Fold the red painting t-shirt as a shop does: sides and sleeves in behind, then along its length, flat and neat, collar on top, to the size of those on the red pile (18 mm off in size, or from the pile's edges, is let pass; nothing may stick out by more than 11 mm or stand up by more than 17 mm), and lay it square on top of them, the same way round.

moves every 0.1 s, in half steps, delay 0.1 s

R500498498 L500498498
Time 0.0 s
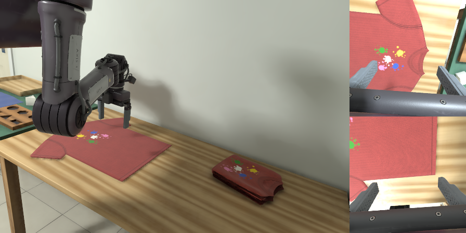C521 R453597469500600500587500451110e443554380 L392587514500600500413500549110e324490517

hold
Re481500507
Re469500508
Re471500512
Re474500514
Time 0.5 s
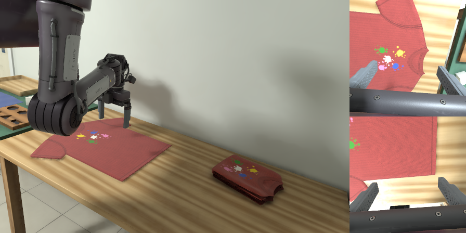C521 R453597470500600500587500451110e439554381 L392587514500600500413500549110e324490517

Re474500516
Re474500518
R505500495
R515498492e488498512
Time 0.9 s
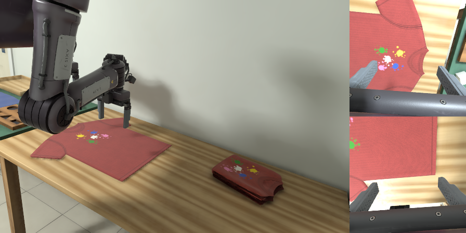C521 R453597470500600500587500451110e434554383 L392587514500600500413500549110e324490517

R527494490500502500500 L501498496
R537492489
R549492487500502500500
R556490484
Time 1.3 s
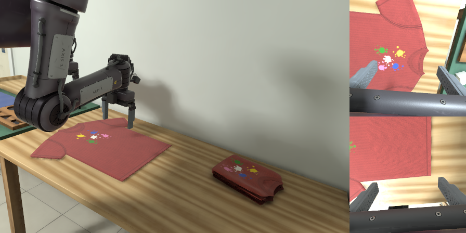C521 R458596468500600500587500450110e432554385 L392587514500600500413500549110e324490517

R543492488500502500500
R519496493
hold
hold
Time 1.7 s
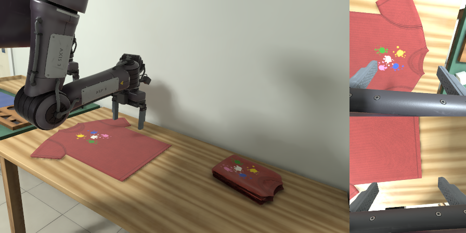C521 R467595466500600500586500449110e430554387 L392587514500600500413500549110e324490517

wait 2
R499498496
hold
R499498496
hold
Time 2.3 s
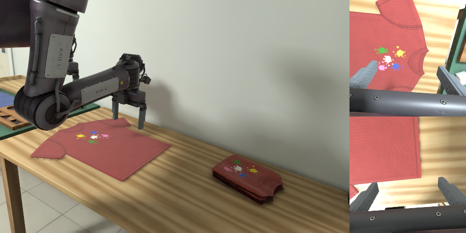C521 R467595466500600500586500449110e430554387 L392587514500600500413500549110e324490517

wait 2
R500500502502500500500
R502498514506498497500
R500494530509494495500
R499490549513490494500
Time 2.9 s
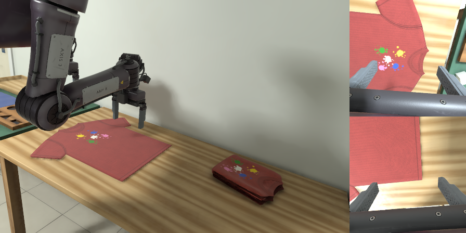C521 R467594468501600502587500450110e431554387 L392587514500600500413500549110e324490517

R499488565519486491500
R495486577523484491500
R490484586525480490500
R485484593527478488500
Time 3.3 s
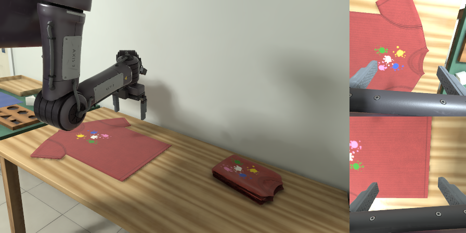C521 R466591487508598520593500462110e442555391 L392587514500600500413500549110e324490517

R479484594529474488500
R474486590527472490500e578490537
R473492583525470492500e585484543
R476500572523468493500e590476540
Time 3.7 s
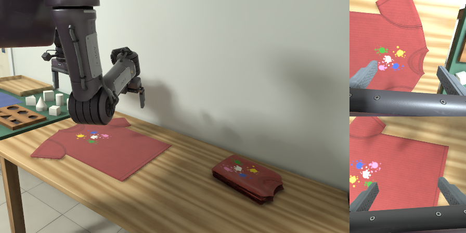C521 R461589505510592538598498480110e455554397 L392587514500600500413500549110e324490517

R482510557517468494500e592466537
R493518539512470496500e590456540
R508524525506472497500e590450538
R526526511499476496500e586442536
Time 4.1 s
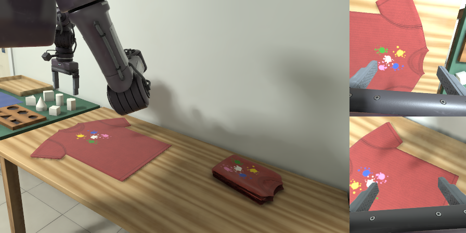C521 R458592517504587549600494503110e476547405 L392587514500600500413500549110e324490517

R546528496495480497500e581434533
R565528485490486497500e575428530
R585524472486492498500e568424527
R606518461481498497500e563420519
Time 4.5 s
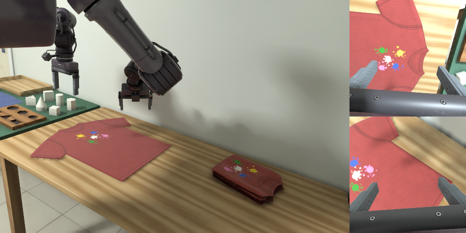C521 R470599516500589545598492516110e494533412 L392587514500600500413500549110e324490517

R626512448477506497500e557418514
R639502438478514499500e549418507
R645492429478520499500e544420498
R648480418478526499500e537422493
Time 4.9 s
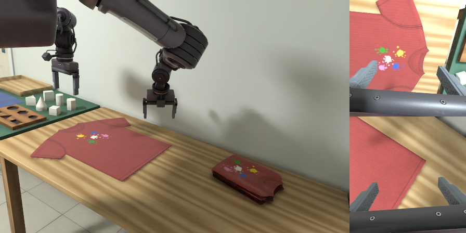C521 R499601505504595530599493510110e507514413 L392587514500600500413500549110e324490517

R647470411478532501500e531426488
R640462407480536503500e524434484
R626456405484538502500e522436481
R614452405486540504500e515442480
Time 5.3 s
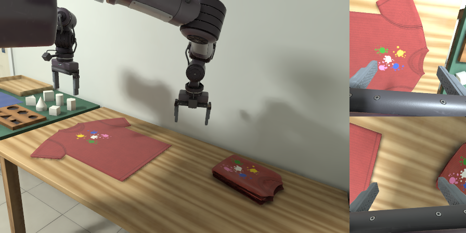C521 R531594485507599513599494486110e515498409 L392587514500600500413500549110e324490517

R600452405489540506500e511452478
R582454410491538505500e509460480
R567456418493536505500e505468479
R554458426495534505500e503470481
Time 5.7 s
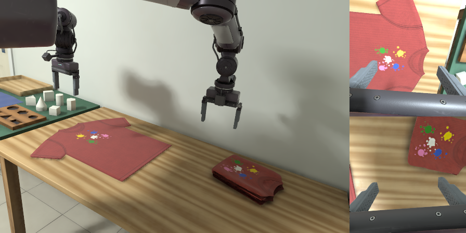C521 R552584465505600503590497457110e518486401 L392587514500600500413500549110e324490517

R541466434497530505500e504476483
R531470445497524505500e501484490
R522476456499520504500e499484494
R516482467501514504500
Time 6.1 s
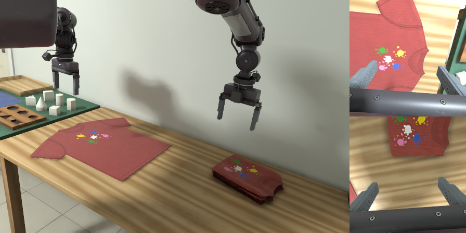C521 R562577450501600500578499437110e519479394 L392586514500600500413500549110e324490517

R507488481498508502500
R501494490498504500500
R498496498500502500500
R496498499
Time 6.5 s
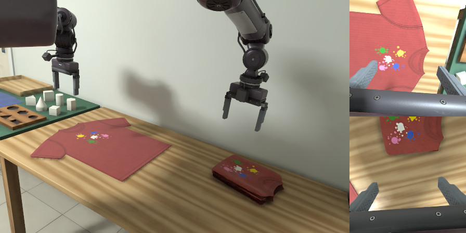C521 R564575447500600500575500434110e519479394 L392587514500600500413500549110e324490517

hold
hold
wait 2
R494496501
hold
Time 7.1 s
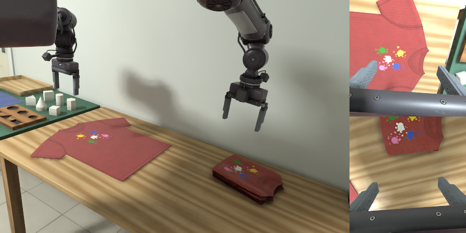C521 R564575447500600500575500434110e519479393 L392587514500600500413500549110e324490517

hold
hold
R496500499 L498502498
R496510499e499512508 L498512498e504516501
R496524499e499528508 L496526501e502532500
